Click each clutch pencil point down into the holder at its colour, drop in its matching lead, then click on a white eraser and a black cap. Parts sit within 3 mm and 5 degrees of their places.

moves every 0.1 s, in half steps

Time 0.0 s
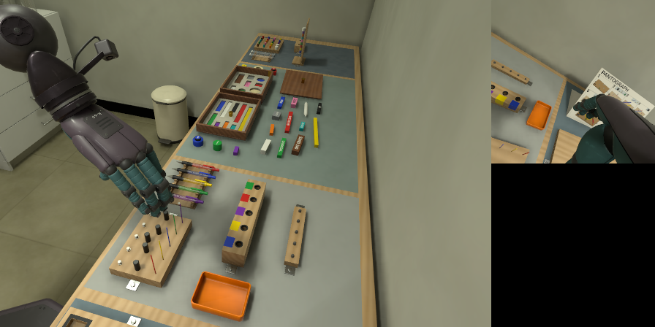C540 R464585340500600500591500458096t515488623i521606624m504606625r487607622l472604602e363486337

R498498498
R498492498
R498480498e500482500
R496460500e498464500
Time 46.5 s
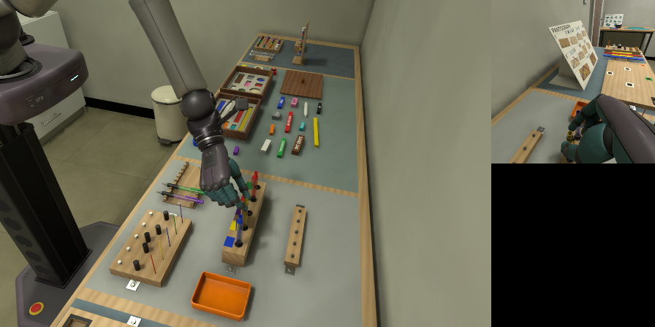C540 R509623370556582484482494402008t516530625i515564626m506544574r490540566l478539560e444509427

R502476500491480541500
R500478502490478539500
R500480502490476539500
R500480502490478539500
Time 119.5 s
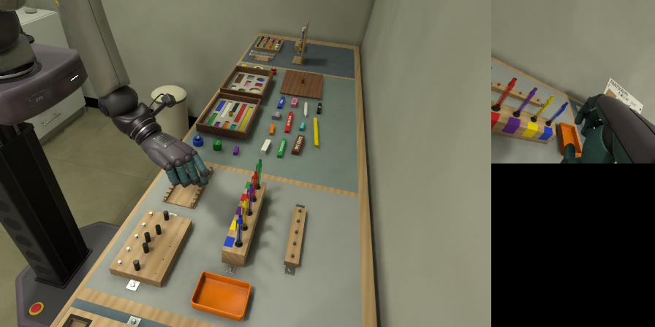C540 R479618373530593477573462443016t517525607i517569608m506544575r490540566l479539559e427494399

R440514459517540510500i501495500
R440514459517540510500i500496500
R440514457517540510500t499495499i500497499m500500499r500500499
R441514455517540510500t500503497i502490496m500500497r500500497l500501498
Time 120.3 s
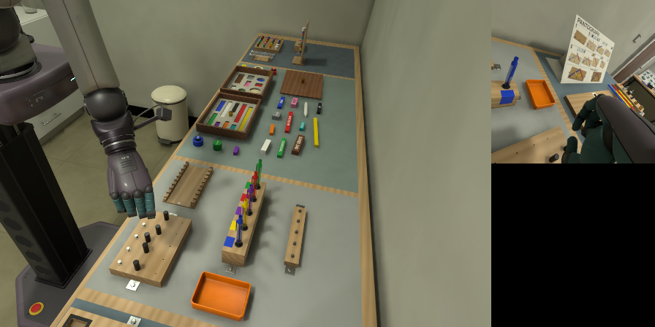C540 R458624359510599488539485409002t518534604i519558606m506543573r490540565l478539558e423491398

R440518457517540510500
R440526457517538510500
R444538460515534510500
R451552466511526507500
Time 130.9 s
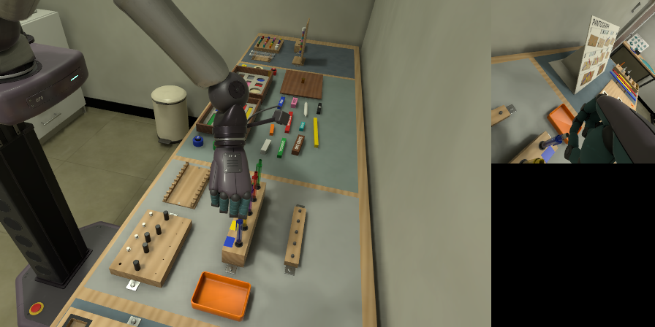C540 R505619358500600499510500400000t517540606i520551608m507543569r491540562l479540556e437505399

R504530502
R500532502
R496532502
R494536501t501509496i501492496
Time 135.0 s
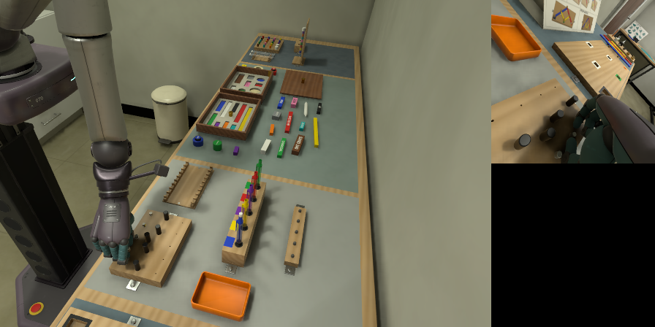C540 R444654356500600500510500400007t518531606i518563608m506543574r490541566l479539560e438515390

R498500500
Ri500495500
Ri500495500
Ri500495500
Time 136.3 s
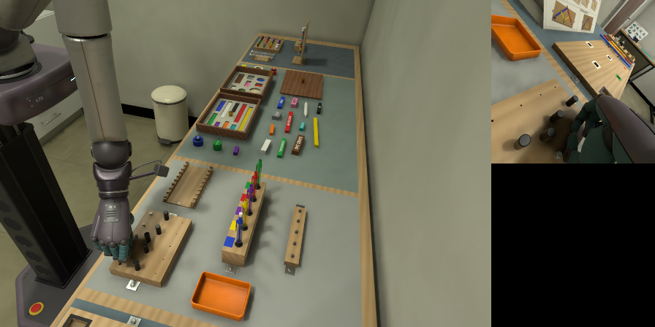C540 R444654356500600500510500400000t517536606i519555608m506543569r490541561l478540556e438515390

R498492500
R500480500
R504462498
R510446499
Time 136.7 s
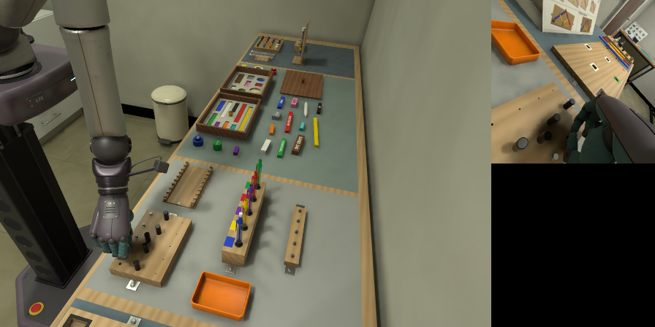C540 R445650356500600500510500401000t517536606i519555608m506543569r490541561l478540555e437512392

R520426498
R532410500
R555410508
R576418518e484446577
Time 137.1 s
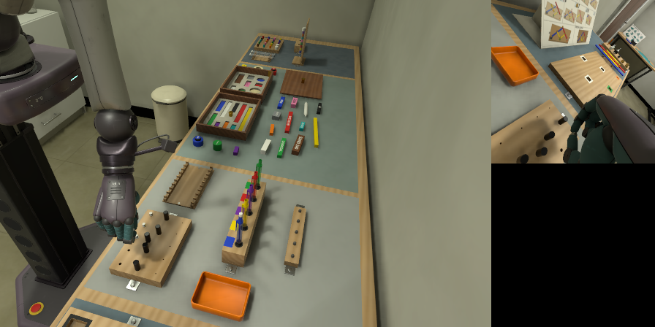C540 R452635357500600500510500400000t517536606i519555608m506543569r490541561l478540555e433500402

R595436531e486464555
R603448537e487476527
R606456540e491488509
R606456540
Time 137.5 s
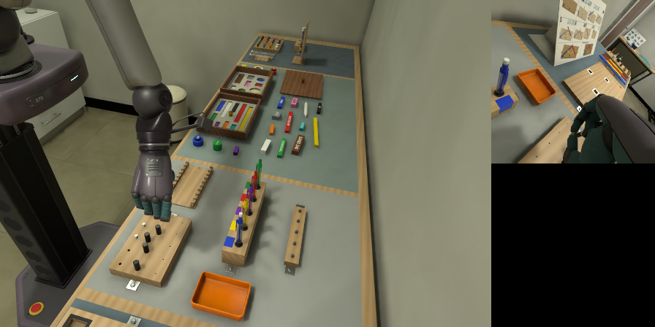C540 R470626363500600499510499401000t517536606i519555608m506543569r490541561l478540555e431495409

R606456540
R606456540
R606460538
R607466534
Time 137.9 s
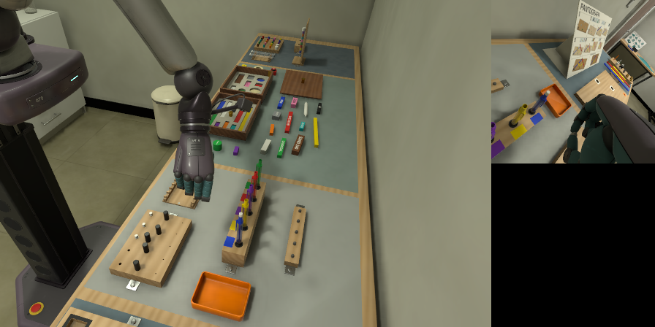C540 R487619369500600499510499400000t517536606i519555608m506543569r490541561l478540555e431495409

R605486518
R599504501
R578518488
R556518488e531546493
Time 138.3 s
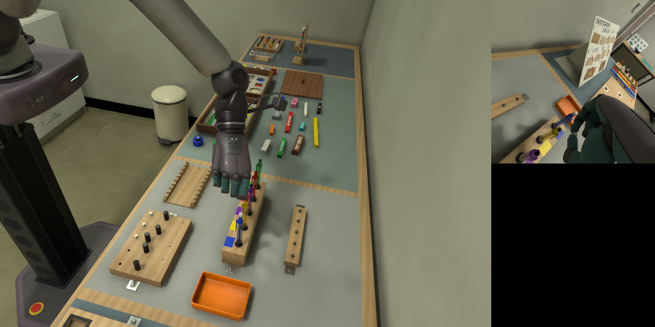C540 R506619370499600500510500400000t517536606i519555608m506543569r490541561l478540555e438503406

R529512491e518528498
Re510512501
hold
hold
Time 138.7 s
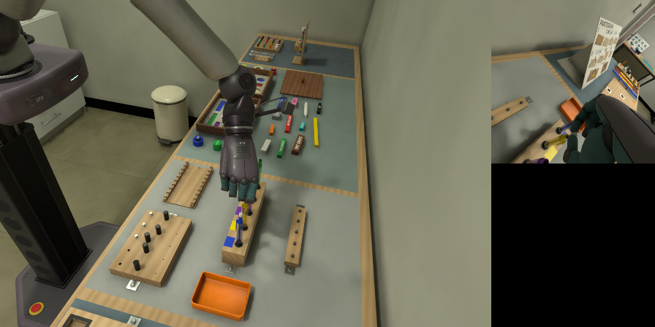C540 R509620370500600500510500400000t517536606i519555608m506543569r490541561l478540555e440507406

R498498500t501502500i501497499
R498500500
R498506498
R498514496
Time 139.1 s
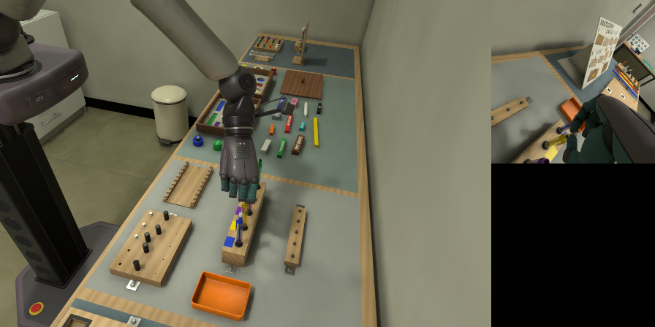C540 R509620370500600499510500400000t518535607i519554608m506543569r490541561l478540555e440507406

R498518496
R498516496
R498510498
Ri500498499
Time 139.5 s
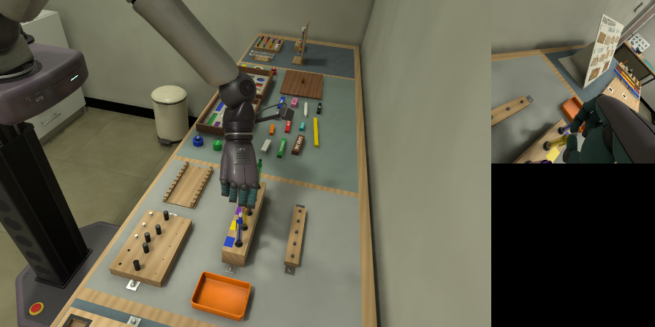C540 R509623369500600499510499400000t518536606i519554608m506543569r490541561l478540555e441509406

Rt500501500i500499500
Rt500499500i500501500
Rt500496500i500503500
Rt500494502i500505500
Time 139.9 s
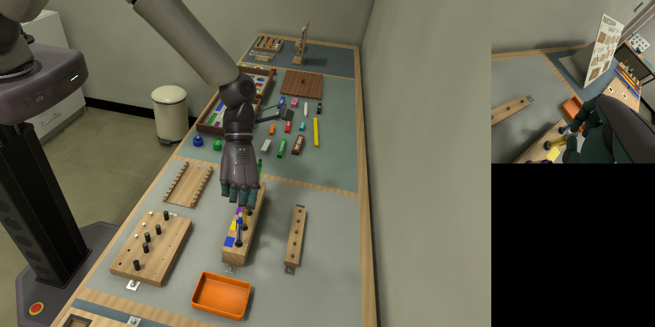C540 R509624369500600500510500400001t518533606i519556608m506543569r490541561l478540555e442509406

Rt500496500
Rt500500499i499505500m500500502r500500502l500500501
Rt500502499i499503500m500500504l500500502
Rm500500504
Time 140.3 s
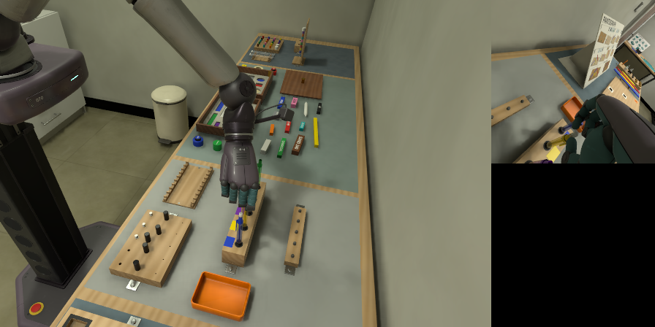C540 R509624369500600499510500400005t518532606i519561608m506543571r490541562l478540556e442509406

R494488499m500500503r500500502l500500502
R492476501
R490468501m500500501r500500502
R490472501l501500501
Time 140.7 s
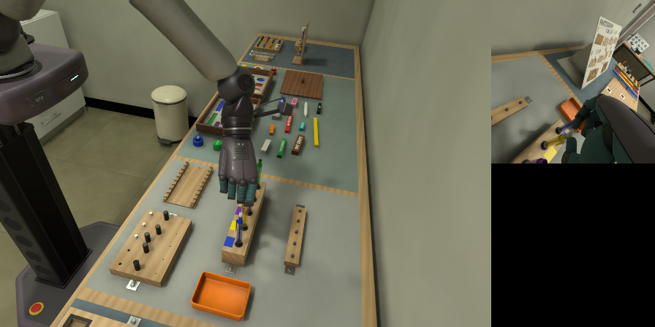C540 R508620369500600499510499400005t518532606i518562608m506543574r490541565l478540558e440507406

R494480499r500499501
R496490500r500499501l500499501
Rl500499501
Rt500505500i500495500
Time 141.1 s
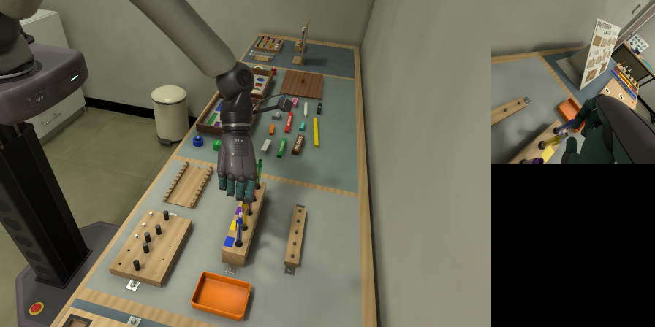C540 R508618369500600499510500400005t518532606i518562608m506543574r490540566l478539559e439505406

hold
Ri500495500
Ri501495500
Ri501495500
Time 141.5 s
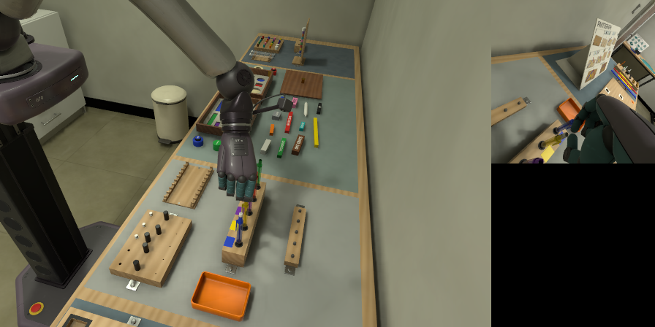C540 R508618369500600499510499400000t518537606i519555608m506543574r490540566l478539560e439505406

Rt500501500i501495500
Rt500502500i500497499
Rt500504500
Rt500504500
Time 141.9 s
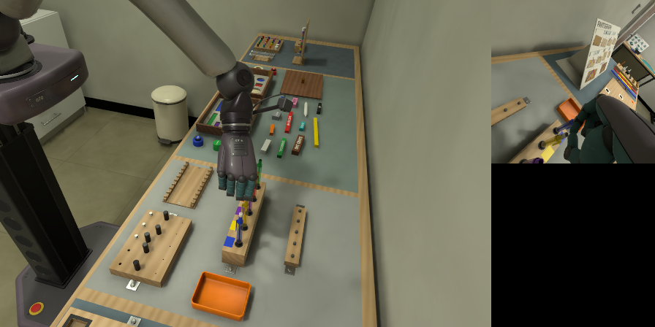C540 R508618369500600499510499400000t518540607i519552608m506543574r490540566l478539560e439505406

Rt500500499
Rt500502498i500496498m500500499r500500499l500500499
Ri501496498m500500497r500500497l501500497
hold
Rm500500497r500500497l501500497
R498502500m500500497r500501498l500501498
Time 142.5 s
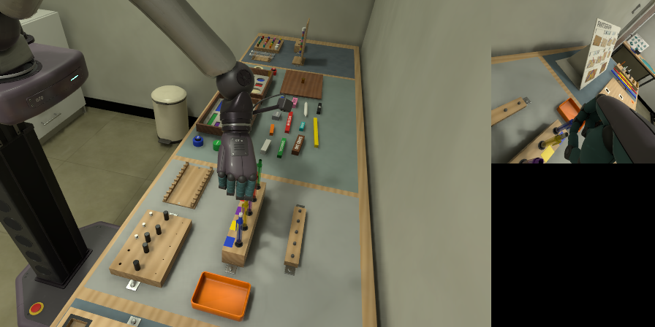C540 R508618369500600499510499400000t517540606i520551608m506543571r490540563l479539557e439505406

R502512500
R506522501r499501499
R504530500
R500532500t500502499i500498499
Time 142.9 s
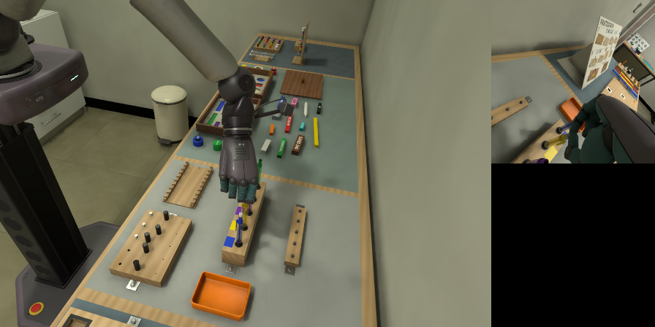C540 R509621369500600499510499400000t517540606i520551607m506543568r490541561l479540555e440507406

R496532500t501505498i501495498
R494536501t502512494i502489494r500500499e513522506
R494536501t503518490i503484490m500501498r500501498l500501498e513522506
Rm500500497r500501497e512520503
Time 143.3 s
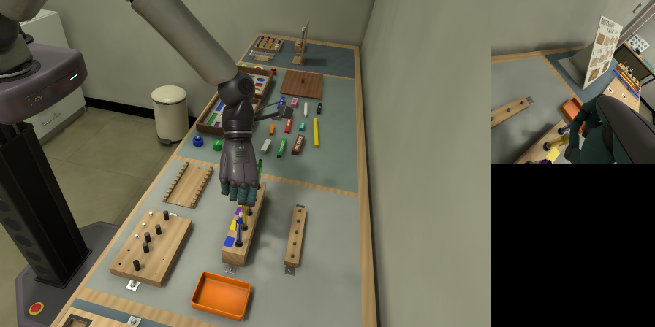C540 R509623369501600499510499401000t517540604i520550605m506544568r490541560l478540555e442509406

Rm500500497l500501498
Rm500500497r500501497l500501498
hold
R492530501
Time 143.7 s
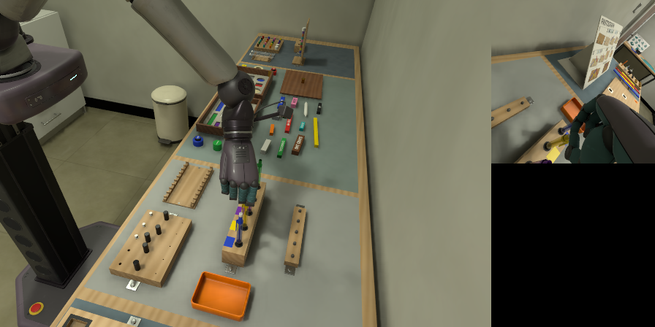C540 R509623369501600499510499401000t517540604i520550605m506544564r490543557l478542552e442509406

R492514501t503512495i502491495m500500502r500499501l501499501
R488496503t501501500i499503500m500498504r500499504l501499503
R465478508t500492503i498511502m500500507r500498508l500498504
R436466513t500491504i498512503m500500505l501498506
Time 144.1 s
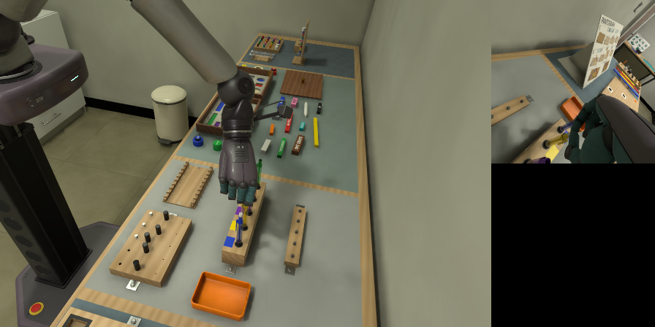C540 R508622370500600500510500401000t517539604i519554606m507543568r490541561l478541555e440507406

R408468516t500492502m500500503r500499505
R388486514m500500502e457438521
R381510501m500500502l500500502e468454521
R382524489m500500502l500500501e476468515
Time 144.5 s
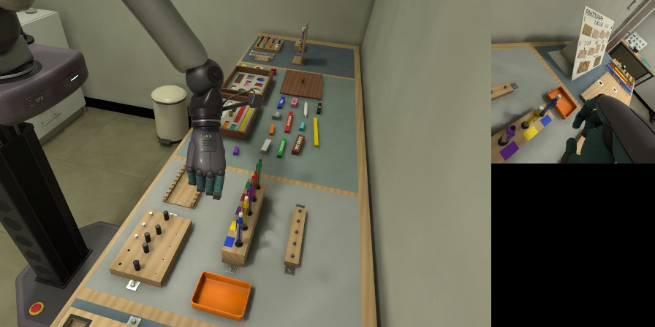C540 R490619372500600499510499401006t517531606i518563608m507543572r490540566l479539559e433496410

R383534481m500500502e485482512
R384538477m500501502e493490511
R384538477e500496514
R384538477
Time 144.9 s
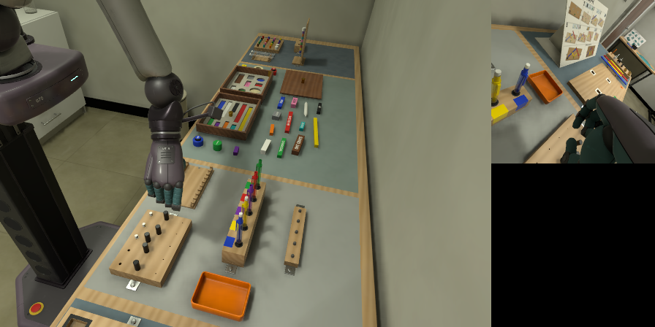C540 R472624369500600500510500401007t517531606i518563608m507543574r490540566l479539560e431493412

R386540479
R392546480
R413562486
R437576491
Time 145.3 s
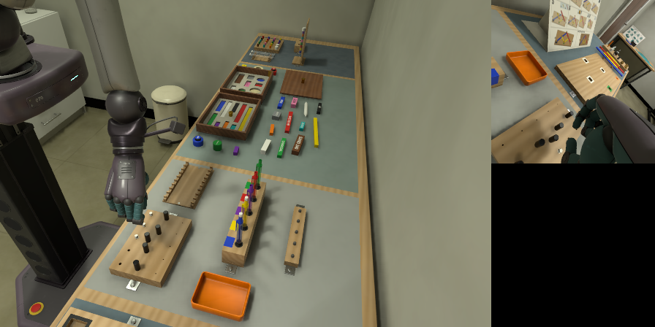C540 R451633365500600500510500401007t517531606i518563608m507544574r490540566l479539560e434497412

R464572498
R480558502
R490532501
hold
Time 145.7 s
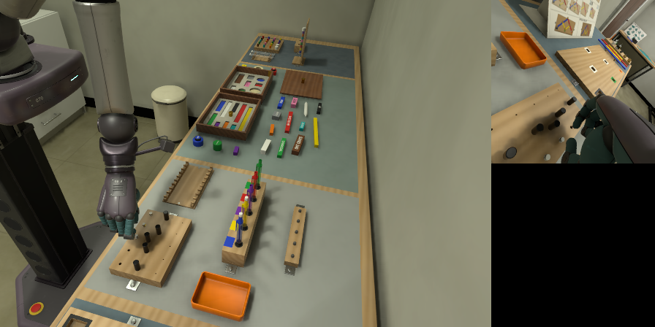C540 R446644365500600500510500401007t517531606i518563608m507544574r490540566l479539560e439506406

R498502500
hold
hold
R498518500
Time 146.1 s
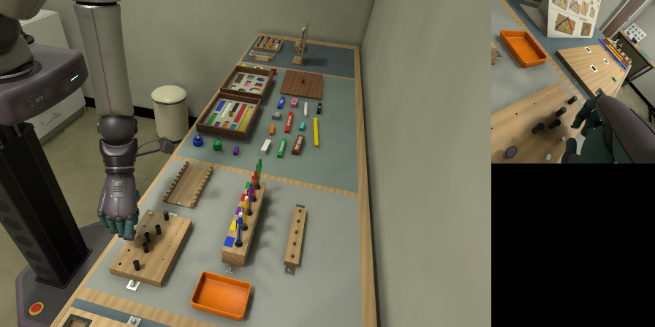C540 R446645365500600500510500401007t517531606i518563608m507544574r490540566l479539560e440506406

R498536500
R498550498
R498548498
R498532500
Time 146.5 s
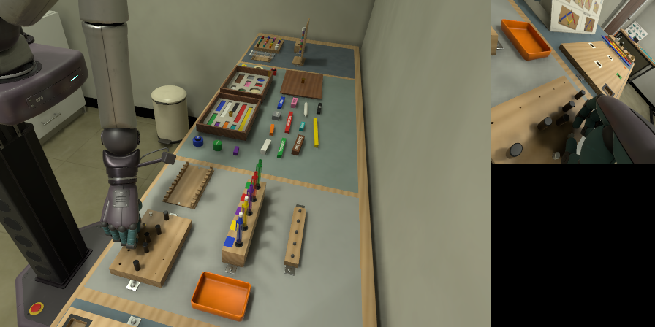C540 R446653365500600500510500401007t517531606i518563608m507544574r490540566l479539560e443513403

hold
R498502500
hold
Rt500505500i501495500
hold
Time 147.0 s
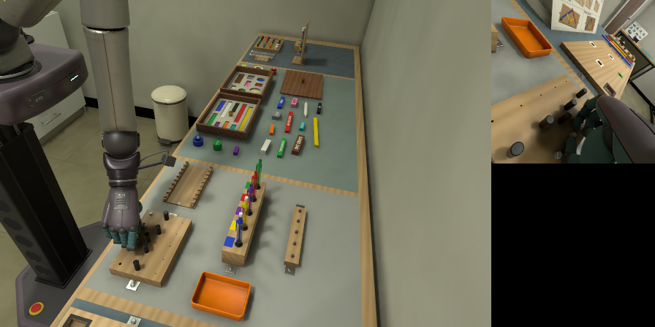C540 R446654365500600500510500400006t517532606i518562607m507544574r490540566l479539560e444515402

hold
Ri500496500
Ri500496501
Rt500496500i500496501
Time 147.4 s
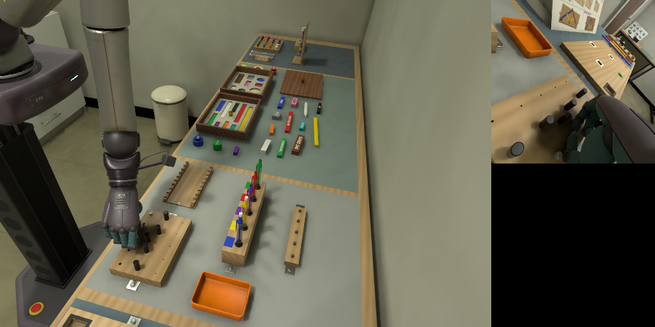C540 R446654365500600500510500400000t517536607i519557608m507544574r490540566l479539560e444515402

Rt500499499i500500499
Rt500501499i500500499m500500497r500501498l500500498
Rt500503499i500499499r500500497
Rm500500497r500500497l501500497
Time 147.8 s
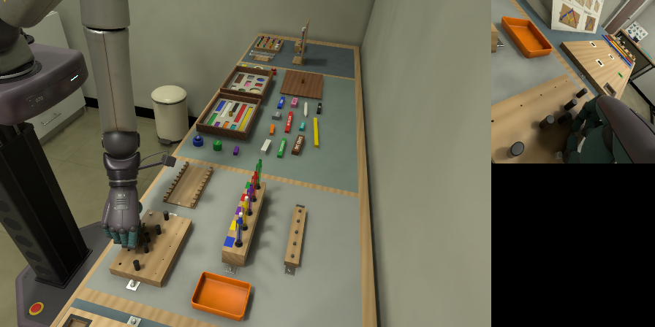C540 R446654365500600500510500400000t517535606i519556607m507544572r490541564l479539558e444515402

Rm500500497r500500497
Rm500500497l500501498
Rr500501498
hold
R498498500t500502500
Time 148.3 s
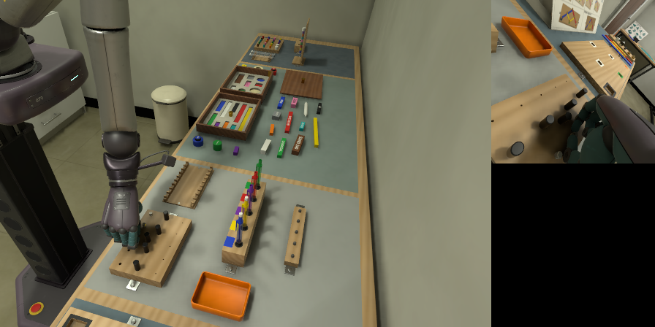C540 R446654365500600500510500401000t517536606i519555607m507544569r490541561l478540555e444515402

R498490500
R498480500i500498500
R504462498
R510446497
